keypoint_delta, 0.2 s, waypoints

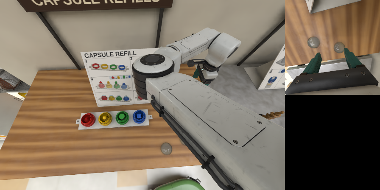R 300 507 347, 0 100 -1, -6 1 100, 74. Base. Head -15 62. Camera 608, 0 88 47, 100 0 0

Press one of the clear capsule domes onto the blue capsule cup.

R514520526500502502500500502 B500500500 E500499
